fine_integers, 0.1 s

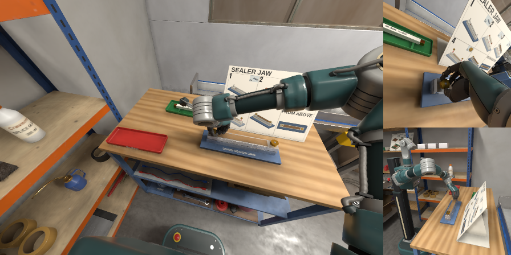R 504 -1 83, 1 0 -100, 88 -48 1, 12, tips 7 34 123, 31 61 125, 3 62 124, -12 58 122, -27 60 110. Base. Camera 129 14 519, 65 14 -75, 21 -98 0
50441,-110,8297,26985,15985,77,1237,691,3406,12257,3095,6064,12519,343,6222,12447,-1243,5825,12197,-2708,6024,10963,0,0,0

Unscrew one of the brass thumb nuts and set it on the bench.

50467,48,8359,22146,22255,102,102,2591,6906,10557,1988,3628,11318,440,5147,11990,-1244,5818,12199,-2703,6020,10964,6,13,5
